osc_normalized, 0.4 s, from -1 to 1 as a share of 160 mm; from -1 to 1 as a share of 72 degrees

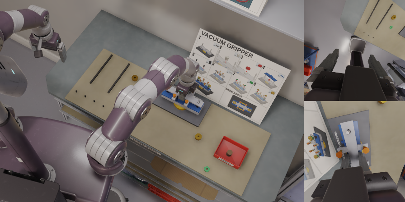R 513 -380 99, 0 0 -100, -96 27 0, 28. L 396 142 370, 0 0 -100, 0 -100 0, 94. Base. Camera -349 -407 1627, 46 9 -88, 25 -97 3

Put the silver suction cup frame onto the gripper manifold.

[0.004, -0.001, -0.008, 0.000, 0.000, 0.000, 0.16, 0.000, 0.000, 0.000, 0.000, 0.000, 0.000, -1.00, 0.000, 0.000, 0.000]
